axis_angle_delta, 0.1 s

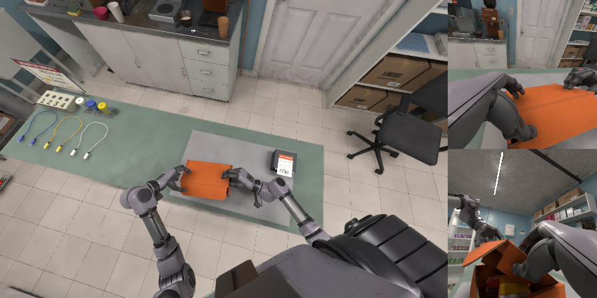R 323 -80 142, 44 80 -40, 66 2 76, 20, tips 16 26 124, 22 62 125, 5 61 125, -12 41 61, -27 39 55. L 387 89 166, -35 -52 -78, -86 52 4, 69, tips 15 -6 124, 24 -90 125, 5 -90 125, -11 -40 66, -27 -38 59. Base. Camera 211 -23 869, 33 -15 -93, -41 -91 0

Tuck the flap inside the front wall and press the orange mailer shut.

right position: 0.0 0.1 0.0; gripper: 0.5; thumb: 0.0 0.4 -0.1; index: 0.0 -0.3 -0.1; middle: 0.0 -0.2 -0.1; ring: 0.0 0.0 0.0; little: 0.0 0.0 0.0
left position: -0.1 0.0 -0.7; rotation: -0.51 -0.86 -0.01 5.1; gripper: 6.3; thumb: 0.0 -0.3 0.0; index: 0.0 0.5 0.0; middle: 0.0 0.2 0.0; ring: 0.0 0.0 0.1; little: 0.0 0.0 0.0
base: 0.0 0.0 0.0
